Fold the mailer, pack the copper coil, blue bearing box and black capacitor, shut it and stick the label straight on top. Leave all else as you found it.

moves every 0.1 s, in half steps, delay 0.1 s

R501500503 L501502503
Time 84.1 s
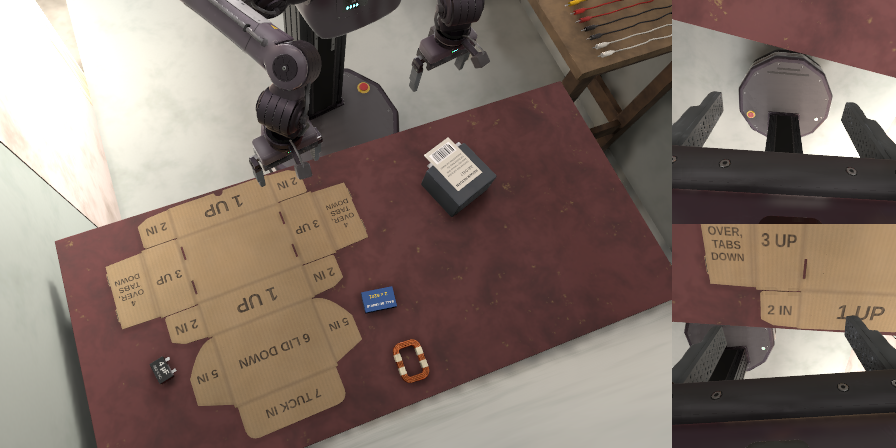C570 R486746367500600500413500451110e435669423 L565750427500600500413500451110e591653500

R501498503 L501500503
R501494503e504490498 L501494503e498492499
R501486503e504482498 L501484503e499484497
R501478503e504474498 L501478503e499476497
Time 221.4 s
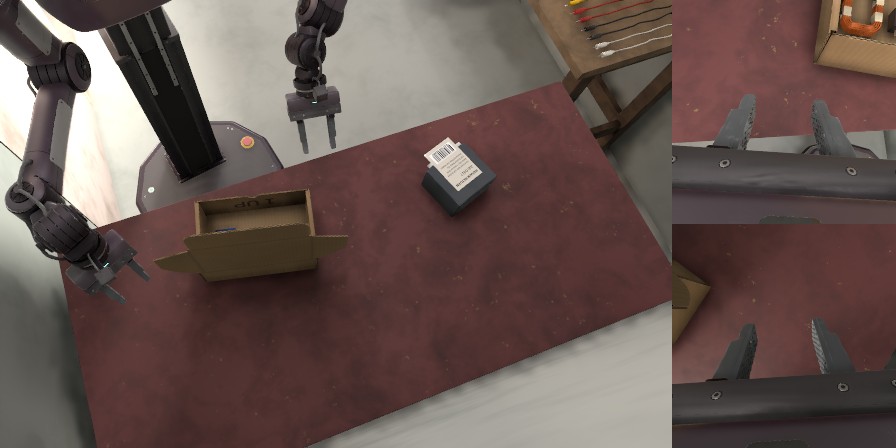C570 R411764309528593476435500424050e376721407 L501768391514579440403500477051e532667480

hold
hold
hold
hold
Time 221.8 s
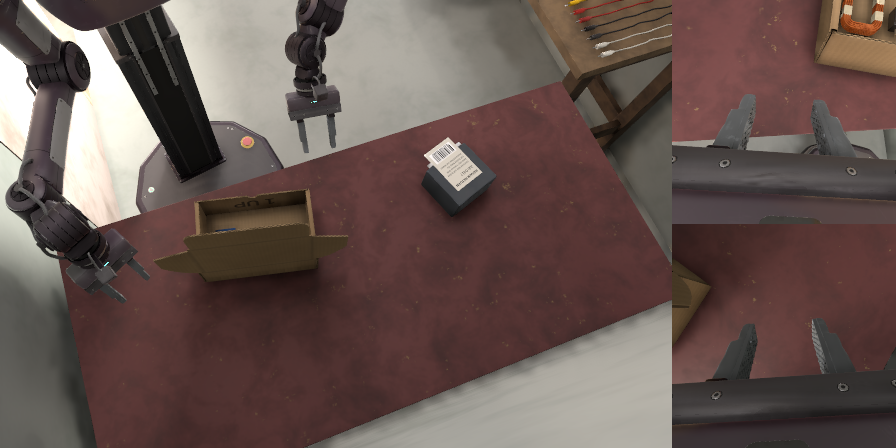C570 R411764309528593476434500424050e376721406 L501768391514579440403500477051e532667480

hold
Re497500491
Re488502485
Re484504482
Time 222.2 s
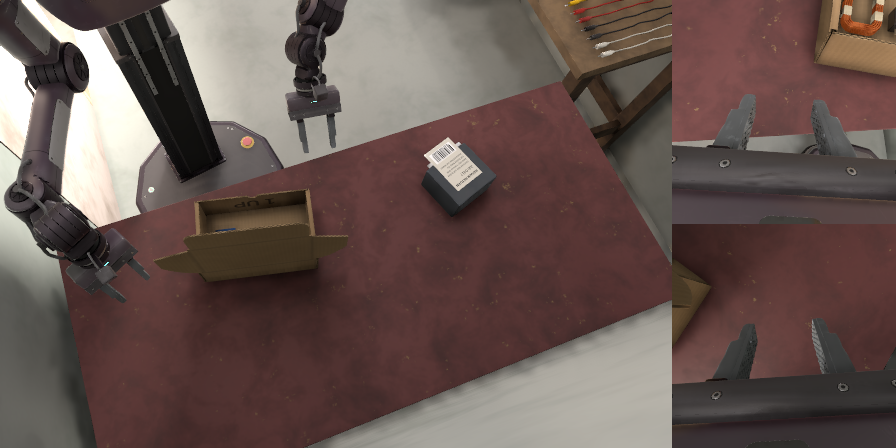C570 R411764310528593476434500425050e375721406 L501768391514579440403500477051e532667480

hold
hold
R499502502
hold
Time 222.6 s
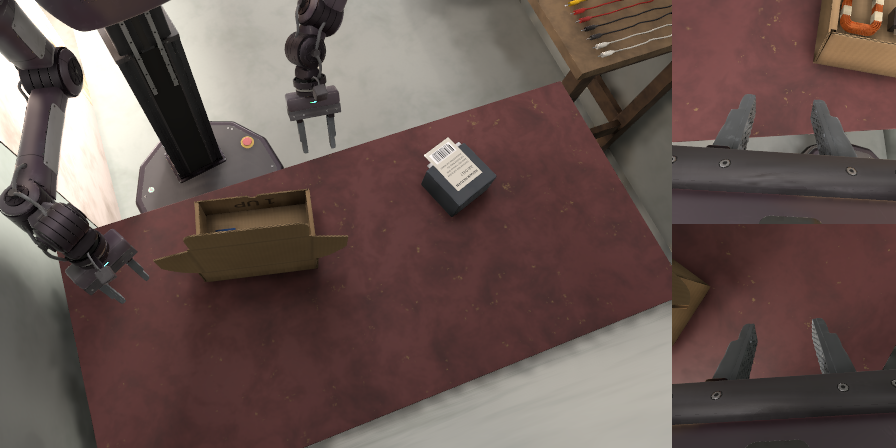C570 R410764309528593476434500425050e372722404 L501768391514579440403500477051e532667480

hold
hold
B498502498
B493508493
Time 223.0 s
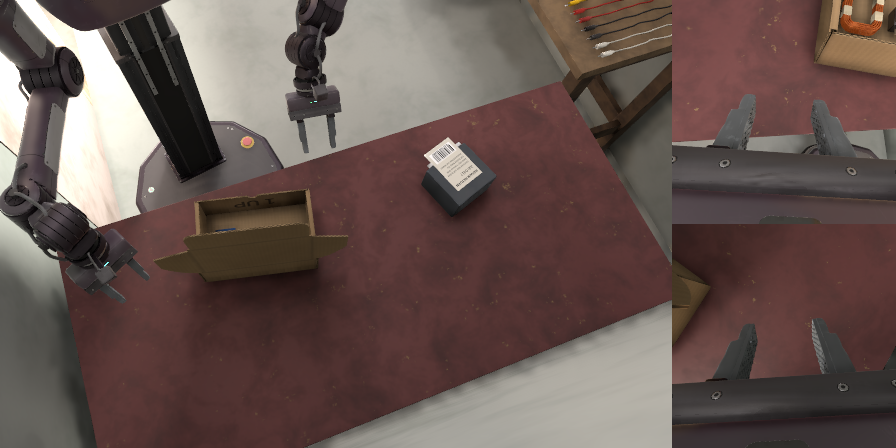C570 R410764309528593476434500425050e373722404 L501768391514579440403500477051e532667480

B485517486
R500498507498500499500 B477526478
B469534472
B464540467
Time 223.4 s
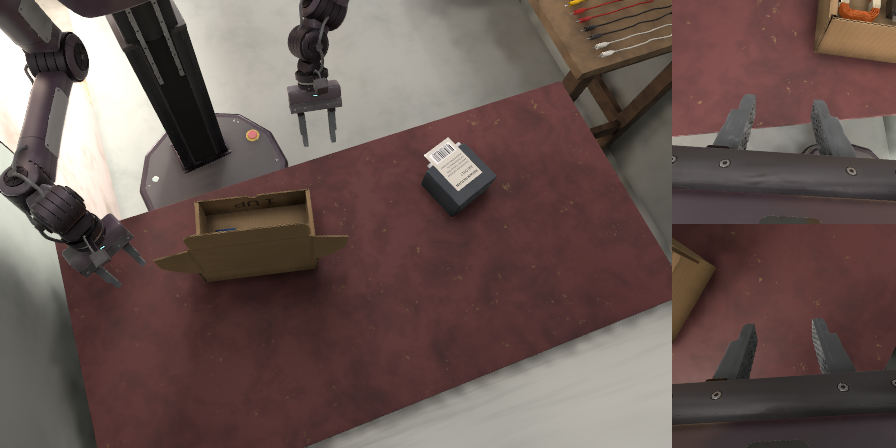C570 R407765320527593474431500428050e374722414 L501768396511579439402500483051e536667484

B461544464
B460546461
B460547461
B462545463
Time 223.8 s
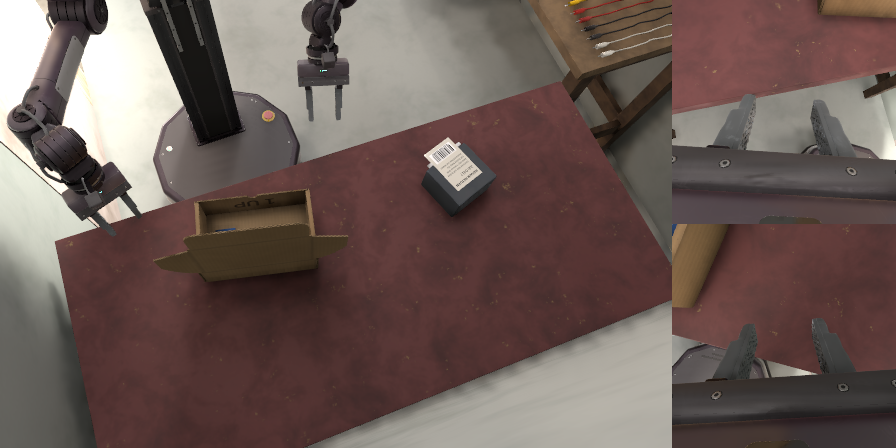C570 R401764346524593471423500437050e379722442 L504768412504579438400500494051e548667493

B464541466
B469534470
B476527477
B483519484
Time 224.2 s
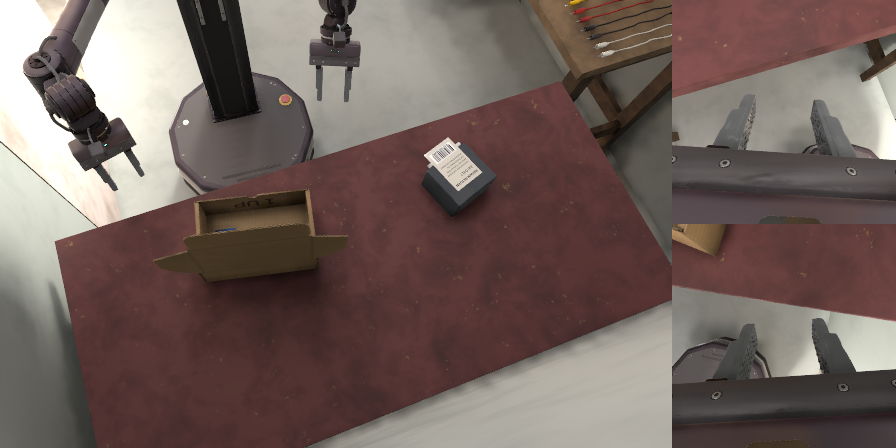C570 R400764370520593468417499445050e387722468 L509768424498578438400500504051e560667501

B491510491
hold
hold
hold
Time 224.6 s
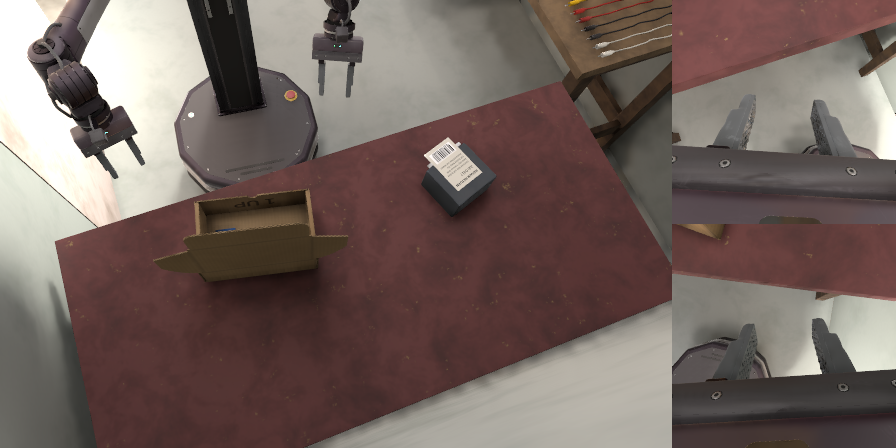C570 R399764374520593468416500446050e390722475 L509768426496579438400500506051e564667502

hold
hold
hold
hold
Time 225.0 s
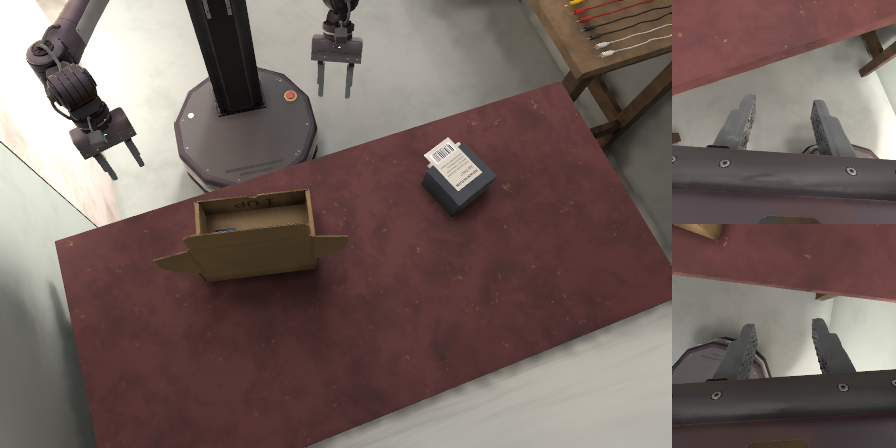C570 R399764374520593468416500446050e390722475 L509768426496579438400500506051e564667503

hold
hold
hold
R530474481500526486500
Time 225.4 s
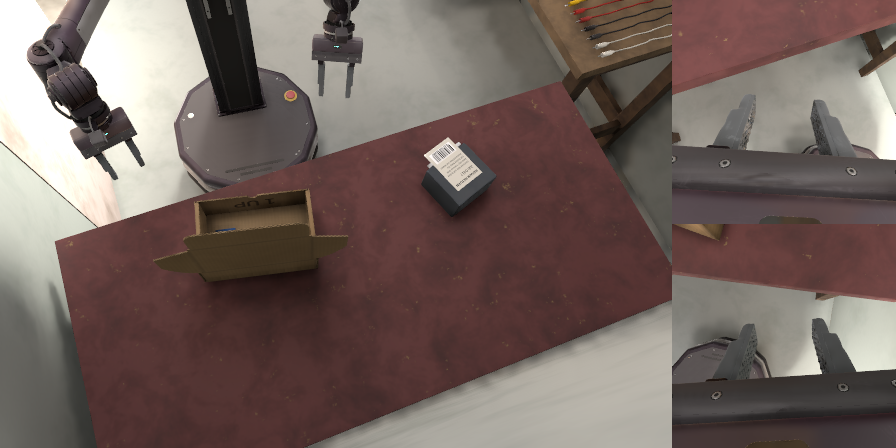C570 R399764374520593468416500446050e390722475 L509768426496579438400500506051e564667503

R561446460501552474500
R575436450501560470500
R575438450501560470503
R573436450501558470500
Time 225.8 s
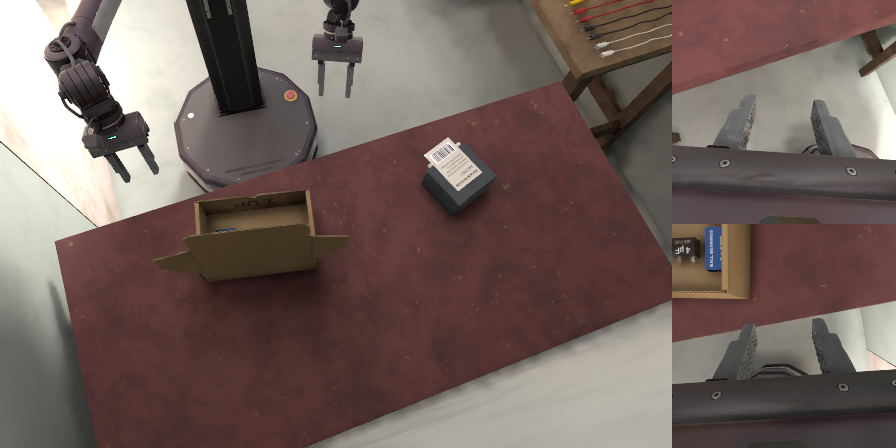C570 R412753365524589461403518481050e395721473 L509768426496579438400500506051e564667503

R569438452501558470500
R572438455500560468500
R574440456500560468500
R573440457501560470500
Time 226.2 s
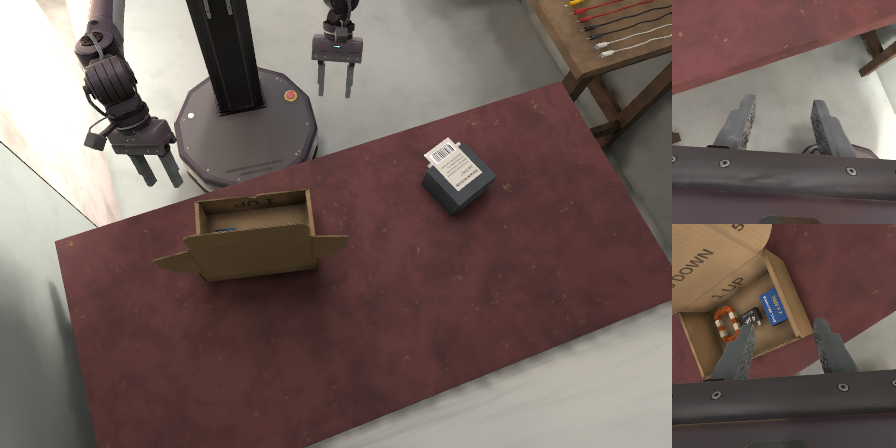C570 R429739354524584451412540524053e391721465 L509768426496579438400500506051e564667503

R573438457501560470500
R570438458500560468500
R569436460500558468503
R567434461501558470500
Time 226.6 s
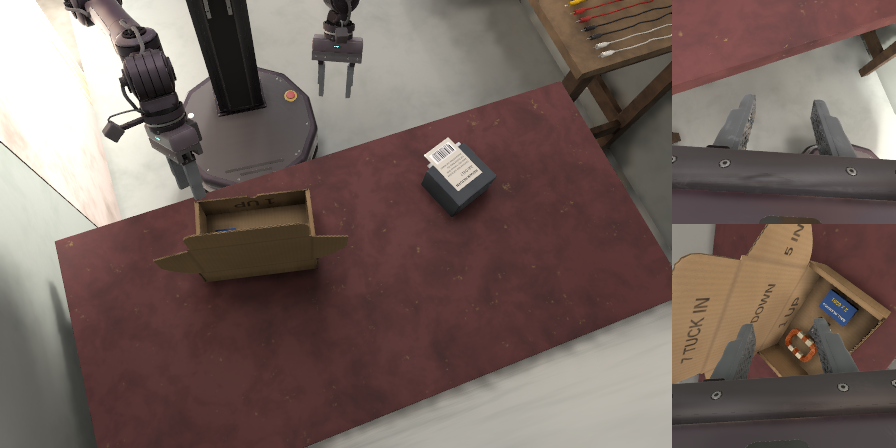C570 R446725344518579442443557559053e387718447 L509768426496579438400500506051e564667503

R565436457501558470500
R558450443501550474500
R547470431500538478500
R529508425499520487500
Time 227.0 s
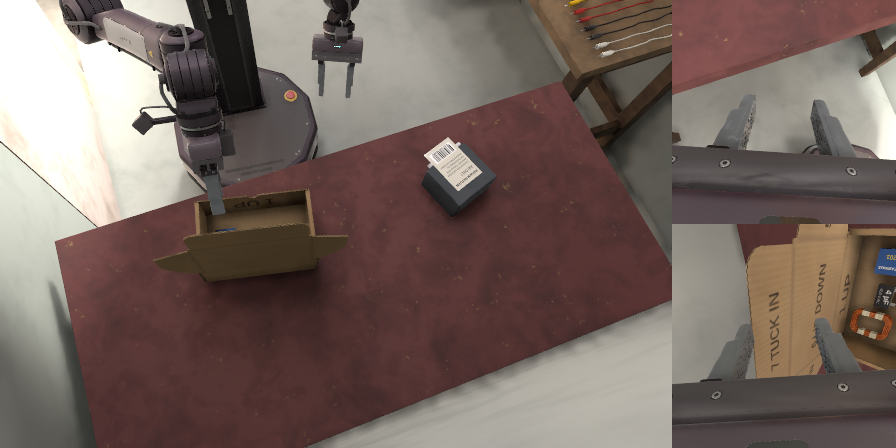C570 R460713332509577437483564575056e395706427 L509768426496579438400500506051e564667503

R513542431
R504562459e526490501
R500560486e508502506
R497540501
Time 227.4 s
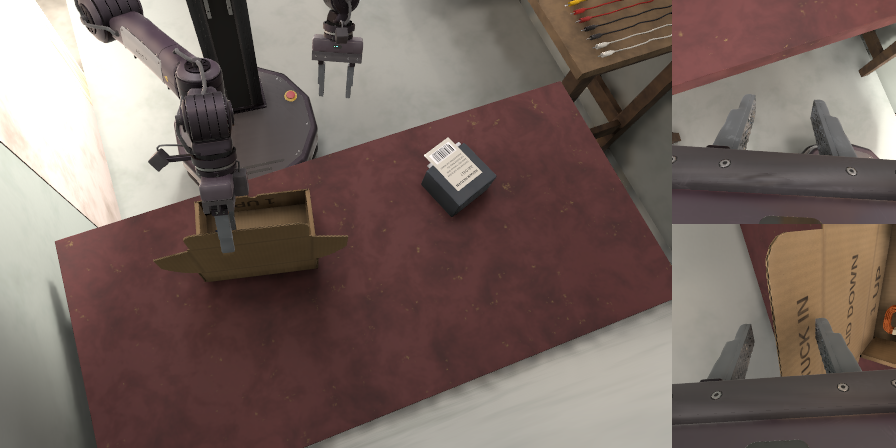C570 R463721320508577436490564576056e405700423 L509768426496579438400500506051e564667503

R498514503
hold
hold
R496506499485500497500
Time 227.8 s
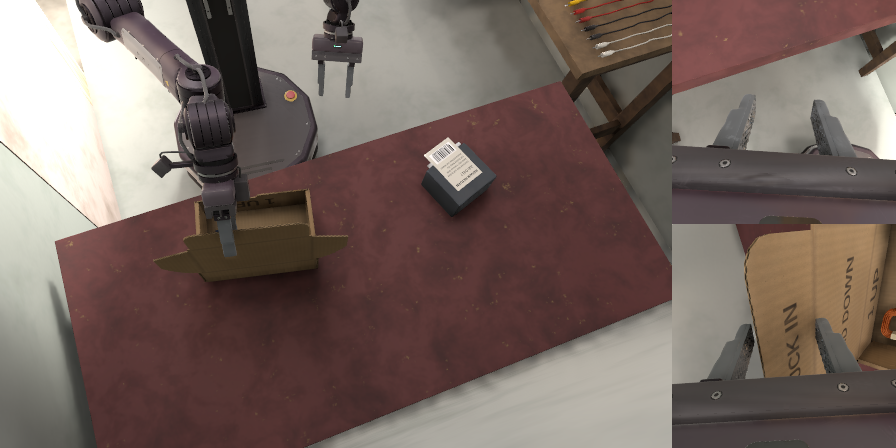C570 R463724320509576436490564576056e405701425 L509768426496579438400500506051e564667503

R497508498471500497500
R497508501465500495500
R496504502463500494500
R497504505465500495500
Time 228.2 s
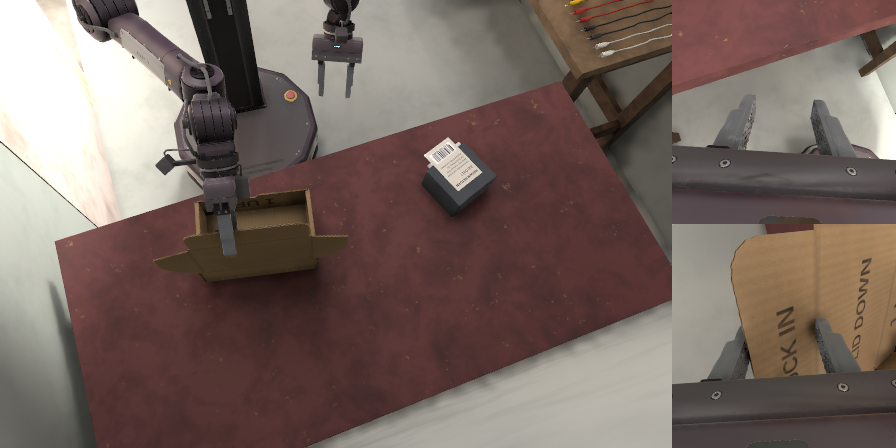C570 R463726319511561421492579560056e401706428 L509768426496579438400500506051e564667503

R497502508465500495500
R496504509465500495500
R496506509465500495500e480512511
R496508509466500496500e484508509
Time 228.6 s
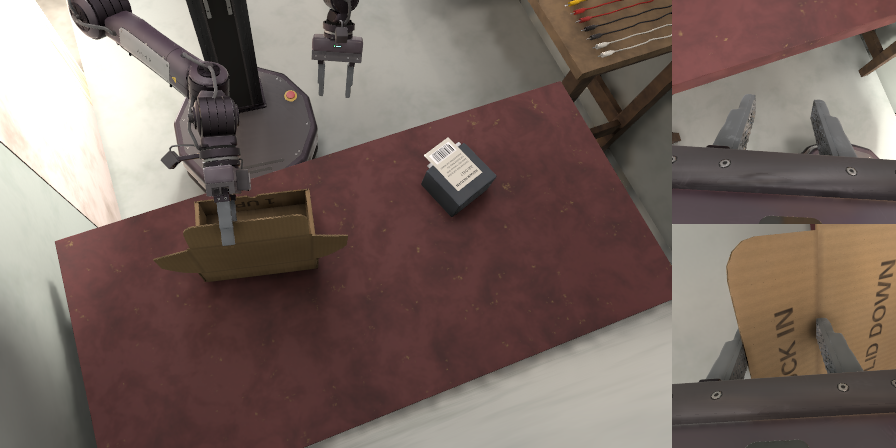C570 R463725321513537408495593536058e395710433 L509768426496579438400500506051e564667503

R496510509466500496500e493506510
R495512511465500495500e500504510
R495516514466500496500e506504509
R495526521472500498500
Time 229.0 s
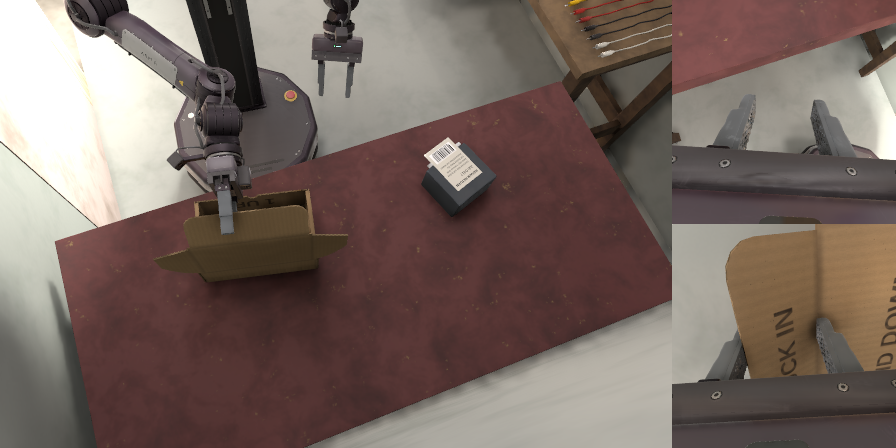C570 R463725323514509401499600509059e392712436 L509768426496579438400500506051e564667503

R494540527479500498500
R494552530
R495554525
R495556518500500500500
